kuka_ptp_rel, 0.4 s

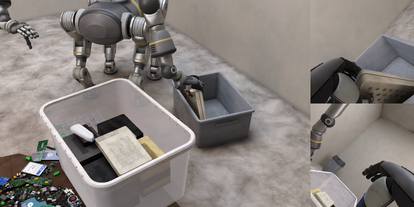R joints 63 66 -73 94 13 48 18, 519 -190 519, 28 67 -69, 23 65 72, 81, tips 12 -11 103, 18 89 104, 3 90 105, -11 90 102, -23 85 87. L joints 55 17 14 17 -40 -51 139, 327 518 231, -16 15 -98, 56 -80 -22, 41, tips 13 -21 104, 18 -75 105, 3 -74 106, -11 -75 102, -23 -71 92. Torso joints 12. Camera 1717 772 1151, -78 -26 -57, -29 96 -3

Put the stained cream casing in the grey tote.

R: GRIP(80.2)
L: PTP_REL {A1 -0.17, A2 -0.06, A3 0.06, A4 0.34, A5 0.07, A6 -0.14, A7 -0.13}
L: GRIP(58.3)
L: SET_thumb({thumb_x -0.4, thumb_y 6.7, thumb_z 0.0})
L: SET_index({index_x 0.1, index_y 1.4, index_z 0.1})
L: SET_middle({middle_x 0.0, middle_y 0.1, middle_z 0.1})
L: SET_ring({ring_x -0.1, ring_y 1.5, ring_z 0.1})
L: SET_little({little_x -0.7, little_y -0.7, little_z 0.1})
